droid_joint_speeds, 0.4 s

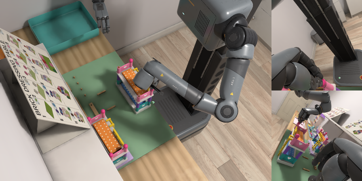R joints 68 103 -115 106 1 48 49, 427 -314 248, 10 32 -94, 27 90 34, 22, tips 17 28 123, 25 66 124, 6 66 124, -13 40 66. L joints 31 46 -41 120 94 -99 -79, 374 97 220, 1 0 -100, 84 54 1, 0, tips 17 -43 123, 24 -54 125, 6 -49 123, -13 -41 62. Torso joints 767. Base. Camera 860 647 1415, -29 -41 -86, -87 49 6

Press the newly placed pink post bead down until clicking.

[0.00, 0.01, 0.00, 0.01, 0.00, 0.00, -0.01, 0.77, 0.000, 0.000, 0.000, 0.000, 0.000, 0.000, 0.000, 0.000, 0.000, 0.000, 0.000, 0.000, 0.02, 0.02, 0.04, 0.05, 0.06, -0.04, 0.07, 1.00, -0.001, -0.003, -0.001, 0.000, 0.000, 0.000, 0.000, -0.003, 0.000, 0.000, 0.000, 0.000, 0.001, 0.000, 0.000, 0.000]
